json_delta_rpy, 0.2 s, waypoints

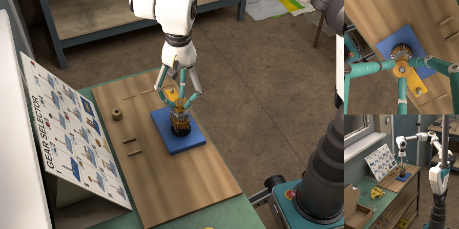R 510 -75 158, 0 0 -100, 59 -81 0, 25, tips 0 -18 198, 17 9 199, -16 11 199. Base. Camera 675 654 911, -13 -67 -73, -97 23 -4

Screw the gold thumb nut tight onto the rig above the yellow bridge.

{"arm": {"position": {"x": -0.4, "y": -0.9, "z": 0.9}, "rotation": {"roll": 0.0, "pitch": 0.1, "yaw": -35.0}, "grip": 0.06, "thumb": {"thumb_x": 0.0, "thumb_y": 17.8, "thumb_z": -5.9}, "index": {"index_x": -24.3, "index_y": -12.7, "index_z": -10.0}, "middle": {"middle_x": 22.4, "middle_y": -14.3, "middle_z": -8.9}}, "base": {"forward": 0.1, "left": 0.1, "turn_left": 0.0}}
